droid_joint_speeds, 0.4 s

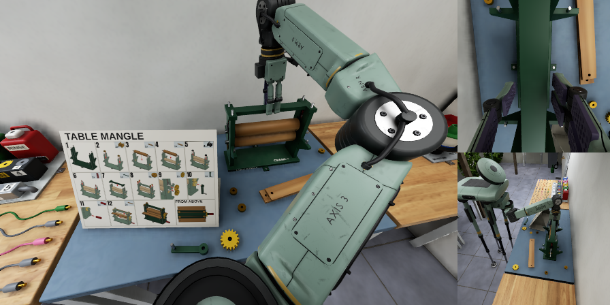R joints 66 117 -76 74 -74 111 103, 719 -247 258, 0 -13 -99, -100 0 0, 50. Torso joints 599. Base. Camera 238 -15 514, 72 -13 -68, -18 -98 0

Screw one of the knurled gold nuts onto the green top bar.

[-0.01, 0.02, 0.01, -0.04, 0.01, 0.02, -0.02, 0.59, 0.000, 0.000, 0.000, 0.000]
